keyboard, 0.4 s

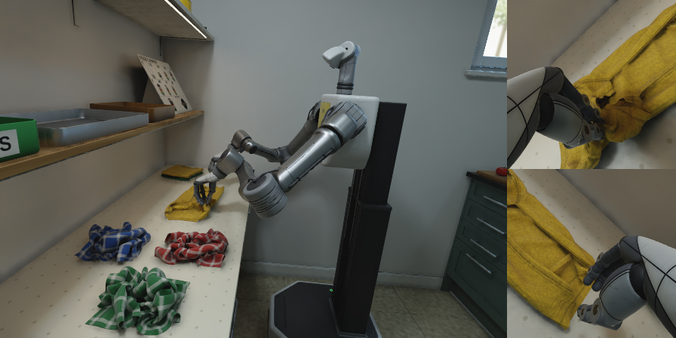R -156 437 1432, -3 100 -1, -99 -3 -14, 28, tips 15 28 134, 25 73 135, 7 73 135, -11 73 132. L -178 461 1126, -3 100 1, 97 3 -25, 0, tips 17 -40 135, 25 -53 135, 8 -53 137, -11 -51 131. Base. Camera 1313, 2 26 97, 100 -7 0

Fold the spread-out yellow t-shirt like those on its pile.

L> a2
